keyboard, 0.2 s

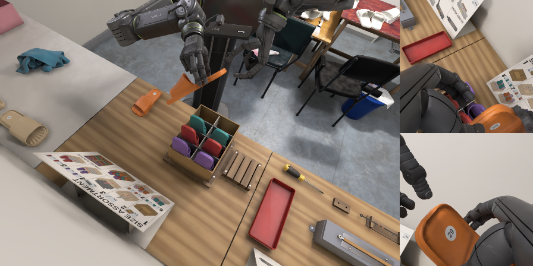R 60 402 412, 39 68 -62, -32 -53 -79, 65, tips 13 1 105, 20 78 106, 5 79 105, -8 36 47, -18 35 43. L 127 357 416, -78 61 -9, -53 -59 61, 30, tips 13 -18 104, 20 -60 105, 6 -60 105, -9 -33 56, -18 -33 50. Base. Camera 1690, 9 86 51, 99 -11 0

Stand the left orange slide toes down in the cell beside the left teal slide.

R> x15 L> a10 f6 s1 k1 q1 l1
